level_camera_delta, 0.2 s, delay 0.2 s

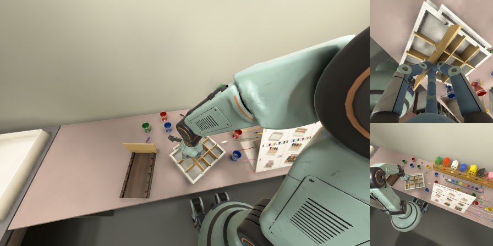R 32 566 232, 4 100 3, 75 -6 65, 0, tips 0 -9 146, 4 4 145, -6 4 145. Base. Camera 685, 0 80 60, 100 0 0

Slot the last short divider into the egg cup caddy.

R498504501499499502540t500529479i468479466m533480467 B500500500
